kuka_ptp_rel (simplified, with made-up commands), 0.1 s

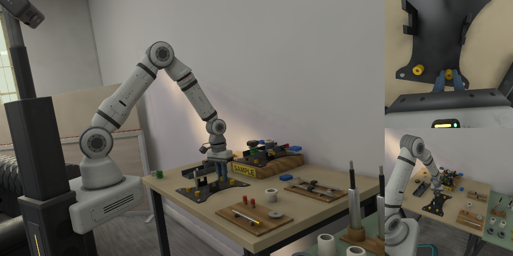R joints 30 40 113 0 26 -23, 479 -245 17, 0 0 -100, 14 99 0, 18. Torso joints 544. Base. Camera -552 -961 417, 77 63 -13, 61 -78 -14

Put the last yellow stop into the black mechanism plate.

PTP_REL {A1 -0.01, A2 0.01, A3 0.03, A4 -0.04, A5 -0.11, A6 -0.03}
GRIP(33.0)
